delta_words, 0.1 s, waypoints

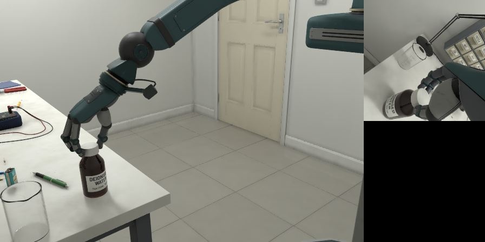R -214 301 674, -13 98 12, -84 -5 -54, 29, tips 11 25 123, 24 68 125, 7 69 123. Camera 417, -1 34 94, 100 4 0

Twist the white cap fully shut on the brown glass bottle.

R right 1 down 14 away 2 tipnear 21 cw 27 tipright 8 close 15t508535486i498482494m499484495
